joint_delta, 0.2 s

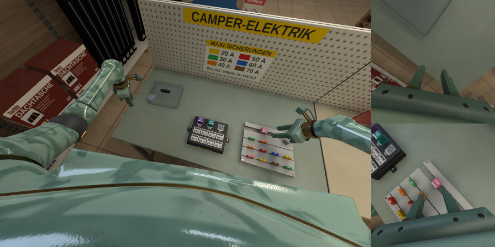R joints 43 68 -77 88 106 -43 -35, 418 -376 103, 27 37 -89, 80 -60 0, 45. L joints 32 29 -20 66 70 -110 -29, 482 383 96, 0 0 -100, -93 -37 0, 40. Torso joints 547. Base. Camera 82 11 686, 47 8 -88, 17 -99 0

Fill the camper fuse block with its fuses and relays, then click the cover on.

R434532554443647540336500 B500500500
